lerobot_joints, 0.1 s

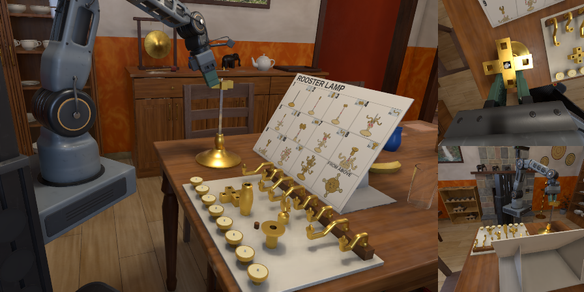R joints 13 10 103 -17 49 43, 515 -149 1051, 27 -29 -92, -73 -68 0, 21. Torso joints 454. Base. Camera -406 -669 1211, 83 44 -35, 48 -88 4
{"j1.pos": 13.1, "j2.pos": 10.0, "j3.pos": 102.7, "j4.pos": -17.0, "j5.pos": 48.9, "j6.pos": 43.0, "grip.pos": 22, "t1.pos": 453.9, "forward.pos": 0.0, "left.pos": 0.0, "turn_left.pos": 0.0}

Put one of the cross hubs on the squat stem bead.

{"j1.pos": 13.0, "j2.pos": 10.7, "j3.pos": 104.9, "j4.pos": -18.2, "j5.pos": 45.9, "j6.pos": 44.4, "grip.pos": 0, "t1.pos": 454.0, "forward.pos": 0.0, "left.pos": 0.0, "turn_left.pos": 0.0}
